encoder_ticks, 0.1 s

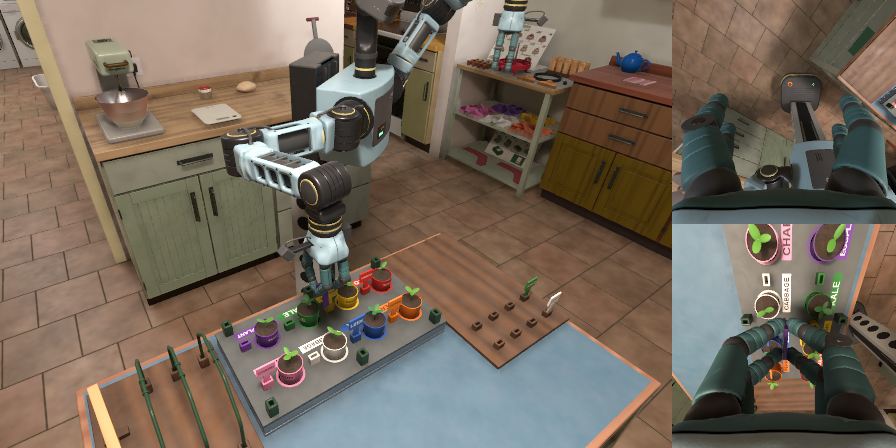R joints 88 126 -78 99 -87 100 9, 190 -632 200, 0 1 -100, -82 58 0, 0, tips 19 -5 131, 19 10 131, -19 8 130, -19 -7 130. L joints 158 30 -126 80 -37 106 -51, 414 186 464, 0 0 -100, 0 -100 0, 112, tips 19 66 131, 19 -66 131, -19 -66 131, -19 66 131. Torso joints 688. Base. Camera 422 -1180 753, -30 77 -57, 93 37 1
3044,3480,1164,3178,1063,3185,2153,0,19,-5,131,19,10,131,-19,8,130,-19,-7,130,3841,2389,609,2963,1625,3255,1466,112,19,66,131,19,-66,131,-19,-66,131,-19,66,131,688,0,0,2048

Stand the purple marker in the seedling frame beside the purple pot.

3021,3549,1169,3103,1062,3178,2011,0,19,3,128,19,-4,125,-19,-2,126,-19,2,126,3840,2390,609,2966,1625,3252,1468,112,19,66,131,19,-66,131,-19,-66,131,-19,66,131,689,0,0,2048
